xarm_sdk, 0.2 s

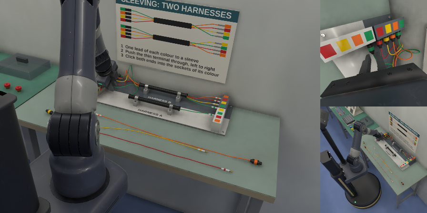R 548 221 41, 50 7 -86, 86 9 50, 18. Base. Camera -381 -430 691, 76 34 -55, 44 -89 6
arm.set_servo_cartesian([547.7, 220.6, 41.4, 149.7, -0.8, 96.5])
arm.set_gripper_position(136)
base.move(0.0, 0.0, 0.0)

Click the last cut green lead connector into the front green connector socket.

arm.set_servo_cartesian([547.5, 220.1, 41.6, 149.7, -0.8, 96.5])
arm.set_gripper_position(57)
base.move(0.0, 0.1, 0.0)
